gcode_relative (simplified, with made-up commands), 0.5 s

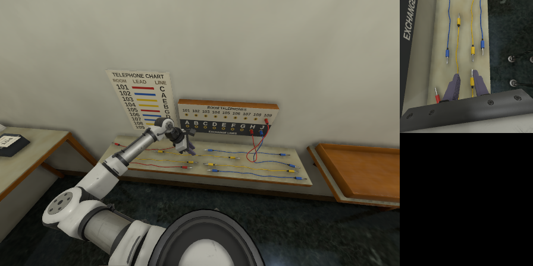R 673 90 112, 11 -49 -86, -98 -22 0, 30. Base. Camera 250 8 682, 70 7 -71, 10 -99 0

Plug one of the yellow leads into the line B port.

G91 G1 X-8.3 Y41.9 Z-45.7 A0.0 B0.1 C-10.4 S29.8
